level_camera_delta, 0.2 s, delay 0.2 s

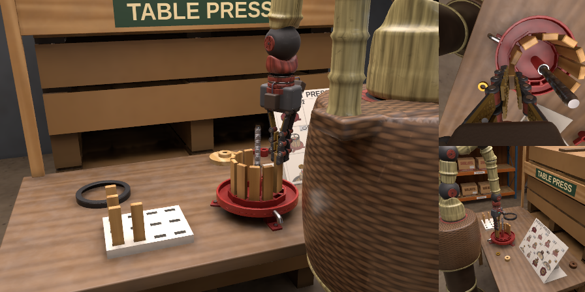R 144 353 959, 0 100 0, -75 0 66, 10. Base. Camera 526, -1 32 95, 100 2 0

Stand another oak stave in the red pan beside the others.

R500520500500500500490 B500500500
